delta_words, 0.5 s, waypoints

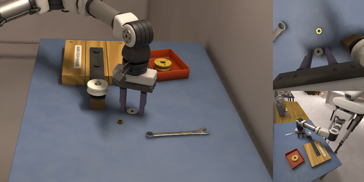R 33 667 1069, 0 100 0, -97 0 26, 42. Base. Camera 679, 3 50 87, 100 -7 0

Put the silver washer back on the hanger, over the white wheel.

R down 2 tipaway 0 close 42 B500500500
